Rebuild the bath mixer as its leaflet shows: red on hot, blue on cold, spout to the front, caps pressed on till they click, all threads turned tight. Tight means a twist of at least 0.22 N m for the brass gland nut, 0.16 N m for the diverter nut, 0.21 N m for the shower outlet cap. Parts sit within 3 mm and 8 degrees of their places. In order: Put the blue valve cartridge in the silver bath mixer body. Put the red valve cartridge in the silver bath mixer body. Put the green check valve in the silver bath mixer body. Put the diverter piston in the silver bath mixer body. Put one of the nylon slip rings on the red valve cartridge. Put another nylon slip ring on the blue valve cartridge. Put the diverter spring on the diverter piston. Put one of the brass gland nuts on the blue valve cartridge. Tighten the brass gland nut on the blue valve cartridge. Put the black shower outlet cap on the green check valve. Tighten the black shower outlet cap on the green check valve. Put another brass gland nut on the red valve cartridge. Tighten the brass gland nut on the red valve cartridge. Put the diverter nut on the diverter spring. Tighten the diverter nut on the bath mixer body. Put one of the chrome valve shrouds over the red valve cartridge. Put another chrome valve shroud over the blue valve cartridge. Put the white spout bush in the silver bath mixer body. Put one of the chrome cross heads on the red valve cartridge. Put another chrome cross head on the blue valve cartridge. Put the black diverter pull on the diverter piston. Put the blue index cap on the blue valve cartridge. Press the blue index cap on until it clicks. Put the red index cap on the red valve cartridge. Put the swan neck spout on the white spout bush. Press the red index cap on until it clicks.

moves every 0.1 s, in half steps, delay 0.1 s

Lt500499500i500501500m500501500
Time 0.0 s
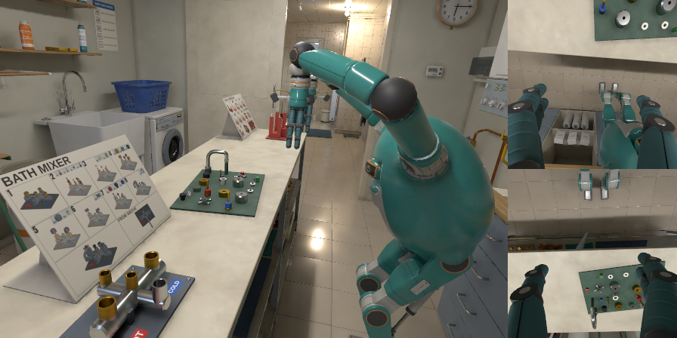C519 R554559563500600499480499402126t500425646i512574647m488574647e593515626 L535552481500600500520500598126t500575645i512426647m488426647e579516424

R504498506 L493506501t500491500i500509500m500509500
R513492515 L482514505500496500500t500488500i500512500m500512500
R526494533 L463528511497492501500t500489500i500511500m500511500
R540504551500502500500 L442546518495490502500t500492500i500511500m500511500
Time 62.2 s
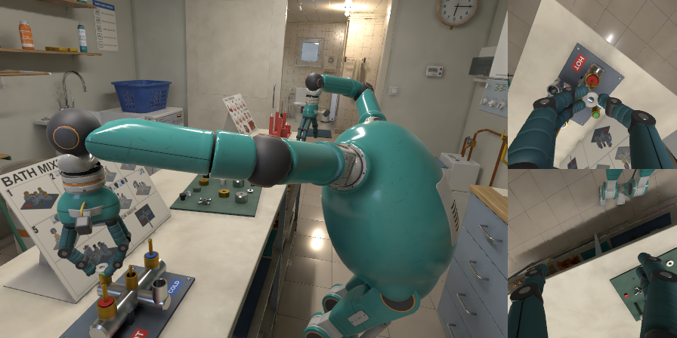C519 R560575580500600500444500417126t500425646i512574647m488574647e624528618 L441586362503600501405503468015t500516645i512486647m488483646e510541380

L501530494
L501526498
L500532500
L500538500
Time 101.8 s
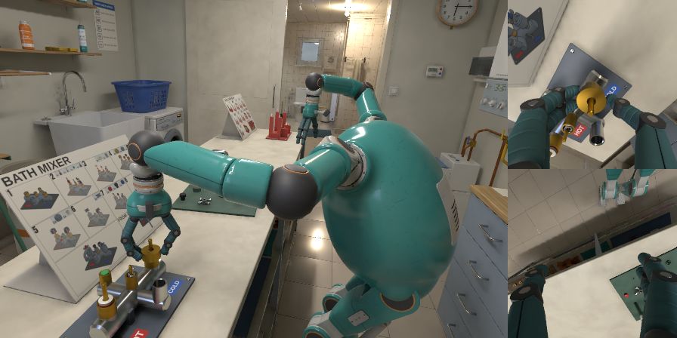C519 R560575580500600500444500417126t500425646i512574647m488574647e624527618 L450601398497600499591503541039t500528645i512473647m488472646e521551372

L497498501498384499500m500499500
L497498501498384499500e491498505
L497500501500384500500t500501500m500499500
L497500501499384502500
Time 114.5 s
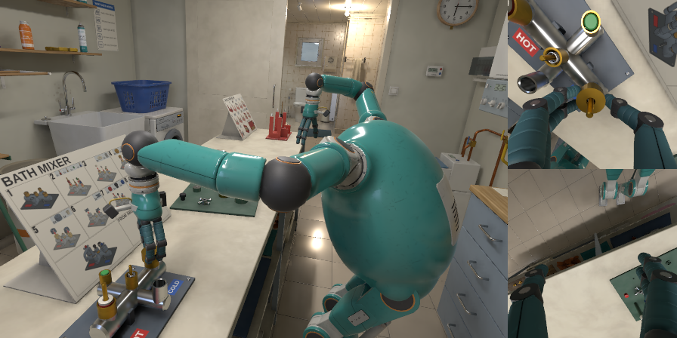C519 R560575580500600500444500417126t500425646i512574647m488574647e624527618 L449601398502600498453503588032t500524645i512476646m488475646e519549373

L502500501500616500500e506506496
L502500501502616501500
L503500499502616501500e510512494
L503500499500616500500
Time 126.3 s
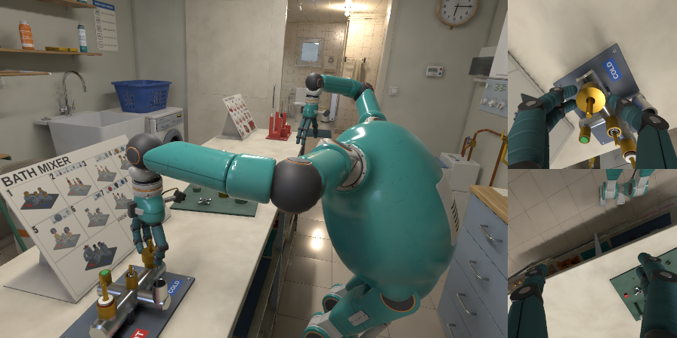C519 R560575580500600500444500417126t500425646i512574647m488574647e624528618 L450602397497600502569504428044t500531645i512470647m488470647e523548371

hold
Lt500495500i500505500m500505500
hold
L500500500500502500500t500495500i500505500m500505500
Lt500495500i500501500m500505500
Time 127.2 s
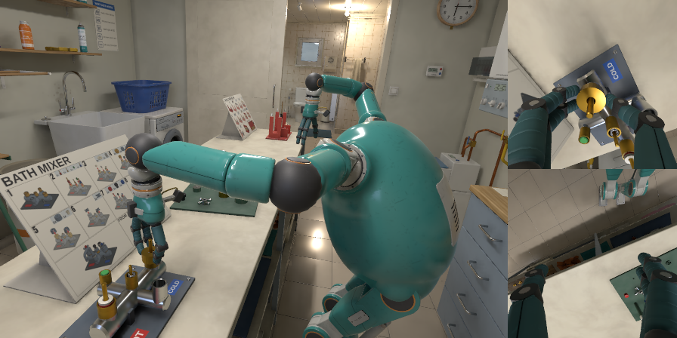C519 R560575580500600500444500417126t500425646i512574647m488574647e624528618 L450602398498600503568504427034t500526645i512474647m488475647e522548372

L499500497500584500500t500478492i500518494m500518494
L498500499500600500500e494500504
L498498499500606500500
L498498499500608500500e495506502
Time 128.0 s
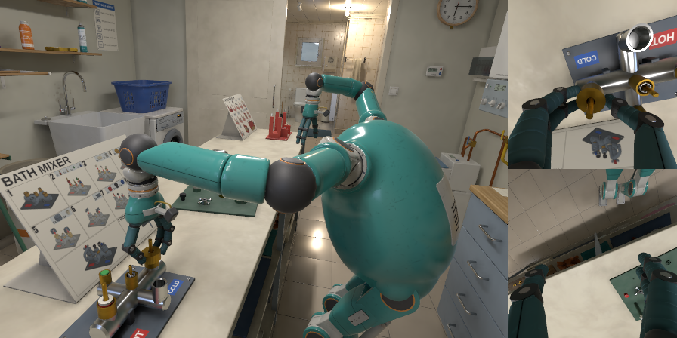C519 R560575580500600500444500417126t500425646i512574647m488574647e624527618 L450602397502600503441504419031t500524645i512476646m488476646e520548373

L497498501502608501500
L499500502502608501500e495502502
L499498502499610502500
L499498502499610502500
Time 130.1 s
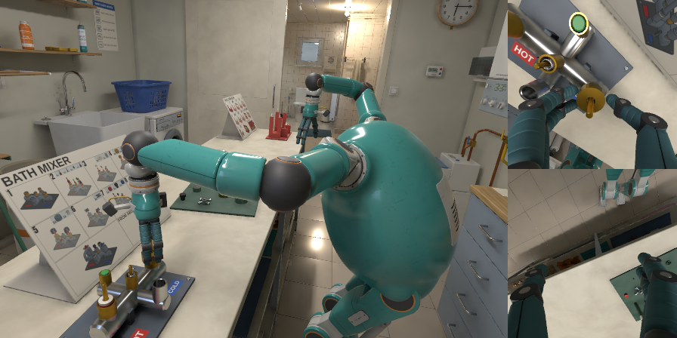C519 R560575580500600500444500417126t500425646i512574647m488574647e624528618 L449601398502600498456503590043t500531645i512470646m488470647e519549373

L500438504500498500500
L497444519500496500500
L496458540500494500500
L492476570500490500500
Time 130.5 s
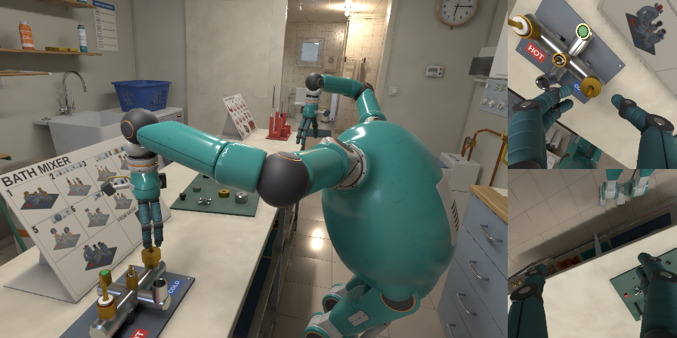C519 R560575580500600500444500417126t500425646i512574647m488574647e624528618 L449589400501600498454503589056t500537645i512465646m488464647e517546375

L488492597500486500500
L486500614500482500500
L487504621500480500500
L489508622500480500500
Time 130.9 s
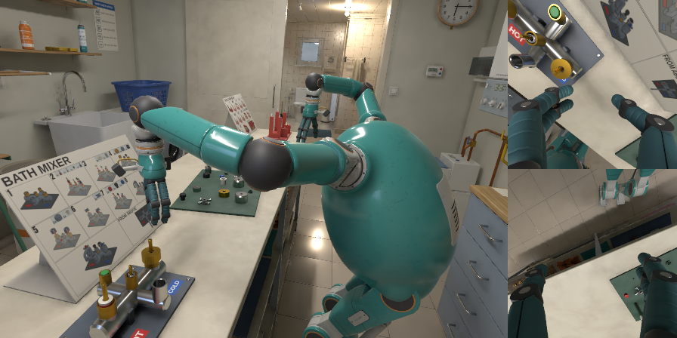C519 R560575580500600500444500417126t500425646i512574647m488574647e624528618 L447586419502600498445503584056t500537645i512465646m488464647e509541381

L487508621500480500500e448466561
L487508623502480501500e448462570
L487506623502480501500
L487508621500480500500
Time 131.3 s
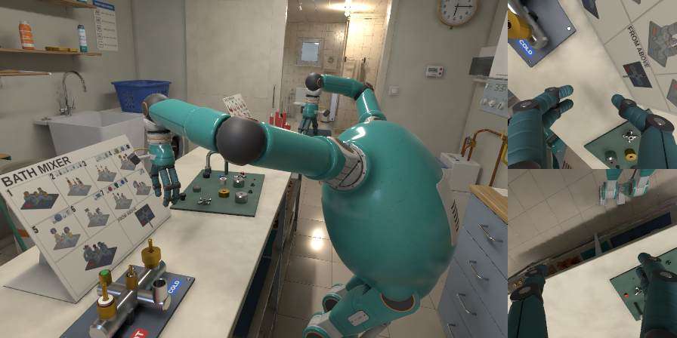C519 R560575580500600500444500417126t500425646i512574647m488574647e624527618 L445588445502600498433503575056t500537645i512464646m488464647e497534394

L487508621500480500500
L487508623502480501500
L487508623502480501500
L487508621502480501500e468488605
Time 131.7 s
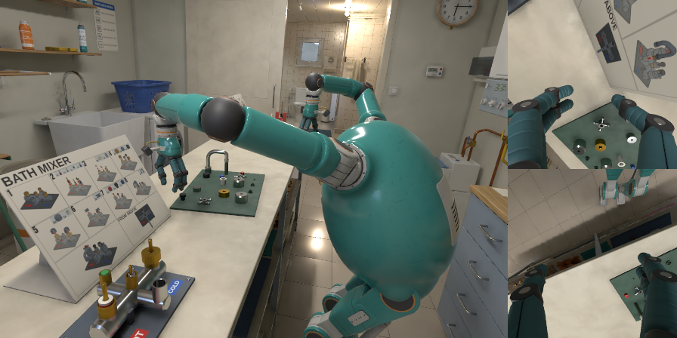C519 R560575580500600500444500417126t500425646i512574647m488574647e624528618 L442590472503600498423503564056t500537645i512464646m488464647e487529414

L487508623501480503500e476492608
L487510623501480503500e480500613
L487518621502480501500e484514615
L486528618502480501500e491522618
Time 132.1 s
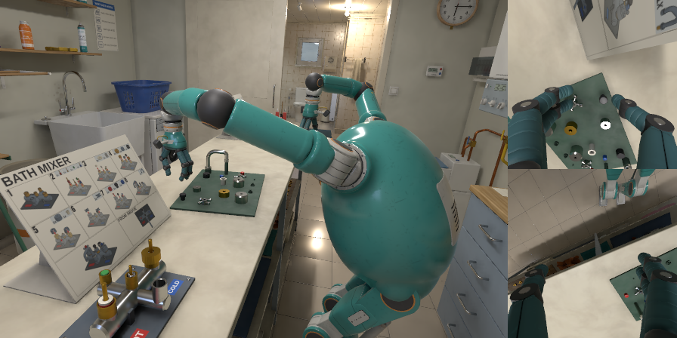C519 R560575580500600500444500417126t500425646i512574647m488574647e624527618 L439592498502600498414503551056t500537645i512464646m488464647e481527438

L488536615502480501500
L489538604501482503500
L491540587499486502500
L493530559502490501500
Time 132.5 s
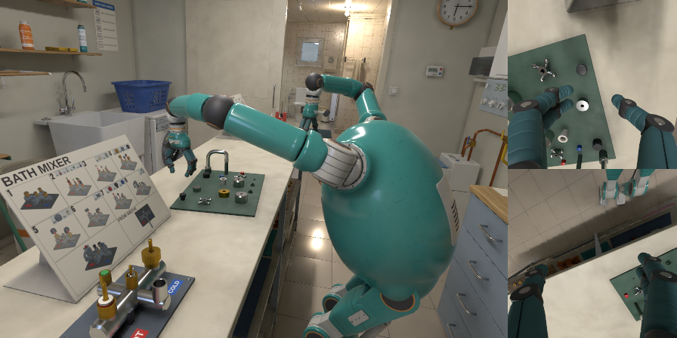C519 R560575580500600500444500417126t500425646i512574647m488574647e624527618 L437599523503600499408503538056t500537645i512464646m488464647e480534463

L496520536502494501500
L497508516
L500504504
hold
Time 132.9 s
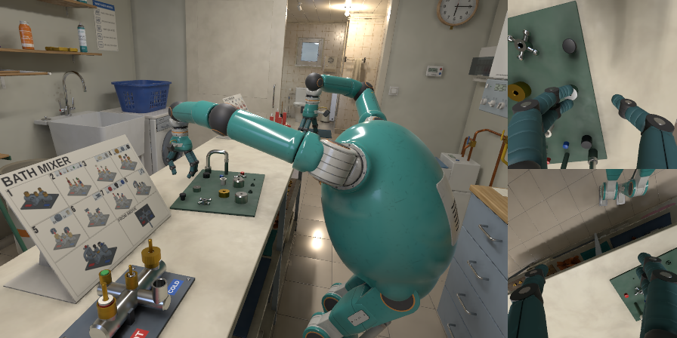C519 R560575580500600500444500417126t500425646i512574647m488574647e624527618 L436604532503600500406503533056t500537645i512464646m488464647e482541474

hold
B500499499
B501496489
B502490472
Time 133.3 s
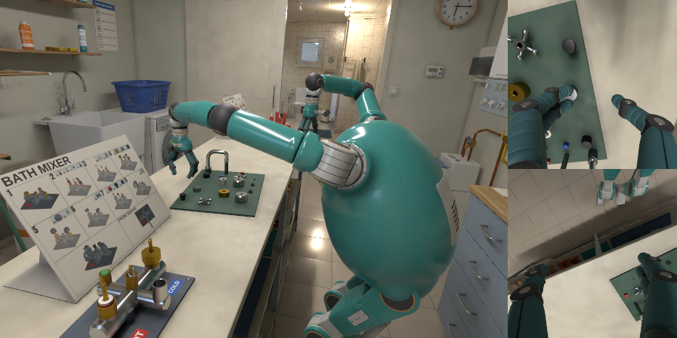C519 R560575580500600500444500417126t500425646i512574647m488574647e624527618 L436604532502600500406502534056t500537645i512464646m488464647e482540474

B502484455
B503481446
B503482447
B502486458
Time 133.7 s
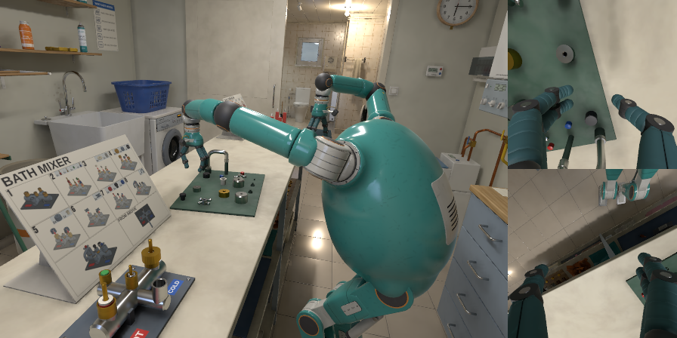C519 R574575590500600500435500424126t500425646i512574647m488574647e642527620 L446604557502600499410502544056t500537645i512464646m488464647e484540494

B501492477
hold
hold
hold
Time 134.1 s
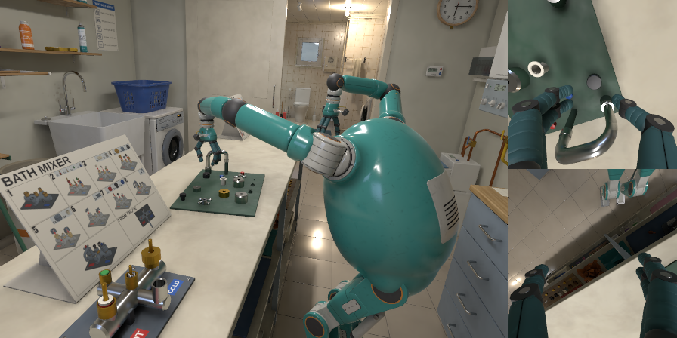C519 R585575595500600500429500430126t500425646i512574647m488574647e655527620 L454604574502600499414502552056t500537645i512464646m488464647e487540508

hold
hold
L499512502
L499526502
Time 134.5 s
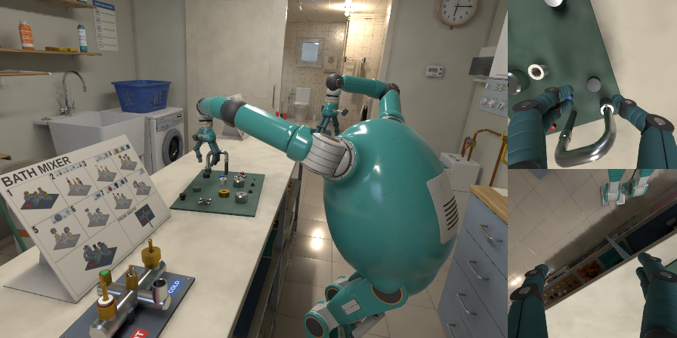C519 R584575595500600500429500430126t500425646i512574647m488574647e654527620 L453604573502600499414502551056t500537645i512464646m488464647e487540507

L499534502
L499528502
L499518502
hold
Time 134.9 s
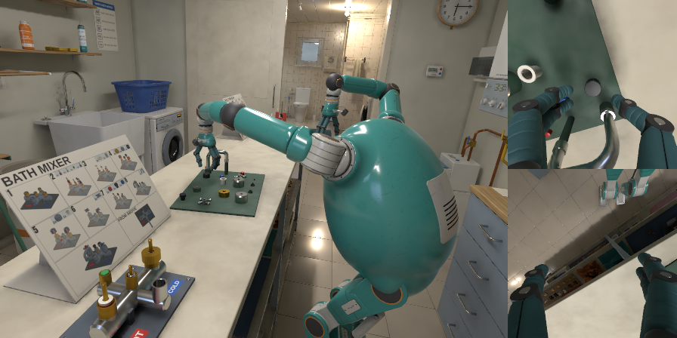C519 R584575595500600500429500430126t500425646i512574647m488574647e654527620 L453610573502600499414502551056t500537645i512464646m488464647e486543507

hold
hold
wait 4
L499506497497500501500t500495500i500505500m500505500
L497514496
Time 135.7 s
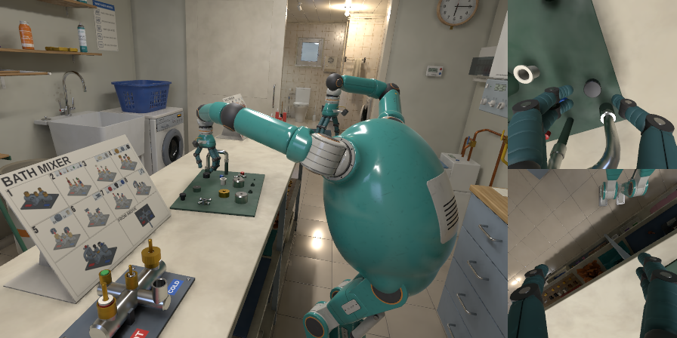C519 R584575595500600500429500430126t500425646i512574647m488574647e654527620 L453611573502600499414502551056t500537645i512465646m488464647e486544508

L497526496i500505500m500505500
L497534496500502500500t500496500i500505500m500505500
L499530497t500496500i500505500m500505500
L500518500t500496500i500505500m500505500
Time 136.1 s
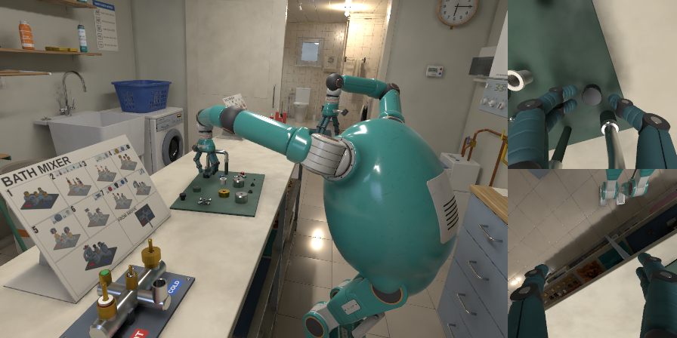C519 R584575595500600500429500430126t500425646i512574647m488574647e654527620 L453617572502600498415503552044t500531645i512471646m488470647e486546508

L499508502t500496500i500505500m500505500
Lt500496500i500505500m500505500
Lt500496500i500505500m500505500
Lt500496500i500505500m500505500
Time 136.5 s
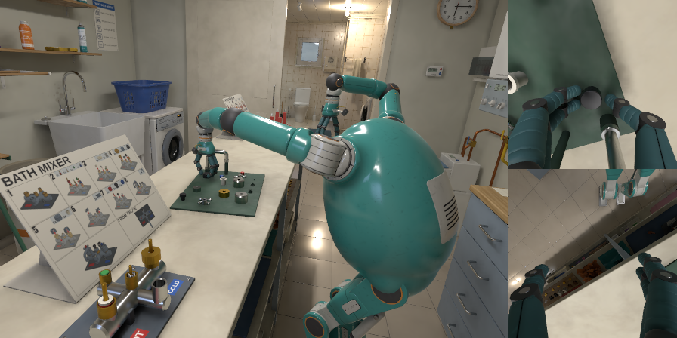C519 R584575595500600500429500430126t500425646i512574647m488574647e654527620 L452618573502600498415503552033t500526645i512477646m488476647e486548508

Lt500496500i500505500m500505500
Lt500496500i500505500m500505500
Lt500501500i500505500m500505500
Lt500496499i500503499m500503499
Lt500487496i500508497m500509497
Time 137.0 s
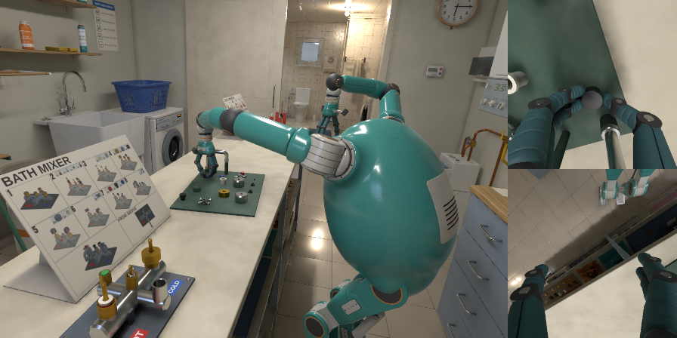C519 R584575595500600500429500430126t500425646i512574647m488574647e654527620 L452618573502600498415503552025t500524645i512482647m488481647e486548508

L500500500t500478491i500513494m500514494
L500492500t500478491i500515494m500516494
L500482500t500478491i500516494m500517493
L500466500
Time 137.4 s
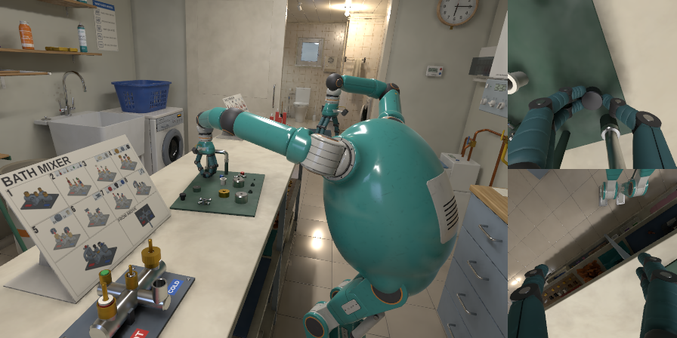C519 R584575595500600500429500430126t500425646i512574647m488574647e654527620 L452618573502600498415503552021t500521645i512483646m488482647e486547508

L502456501t500485494i500511496m500513495
L502460501t500486495
L500474500
L500488500i500510497
